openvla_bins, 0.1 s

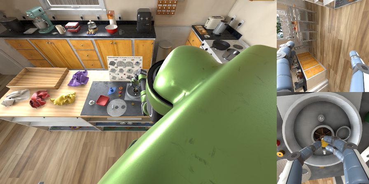R -31 -47 1028, 4 56 83, 100 3 -7, 6, tips 0 -11 144, 12 10 146, -12 13 146. L -545 516 442, -82 25 52, 56 51 65, 126, tips 0 75 145, 12 -74 147, -12 -74 147. Base. Head -54 56. Camera 922, 0 -56 -83

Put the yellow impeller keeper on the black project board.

140 129 125 128 130 131 0 128 128 128 128 128 128 128 128 128 128 128 128 128 128 128 255 128 128 128 128 128 128 128 128 128 128 128 128 128 128
